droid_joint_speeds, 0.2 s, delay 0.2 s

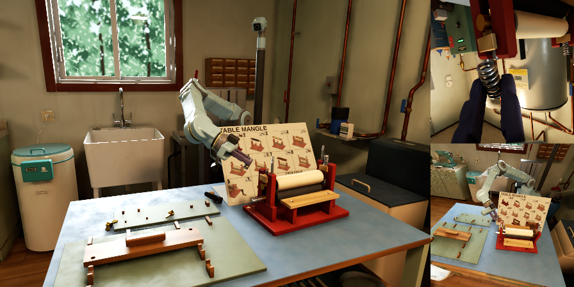R joints 61 63 51 71 7 61 -120, 679 -252 197, 57 68 -45, -79 61 -7, 17. Torso joints 576. Base. Camera 1431 -645 454, -91 34 -23, 34 94 1

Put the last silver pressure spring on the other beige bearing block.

[-0.01, 0.46, 0.43, 0.00, 0.35, -0.09, -0.30, 1.00, 0.001, 0.000, 0.000, 0.00]
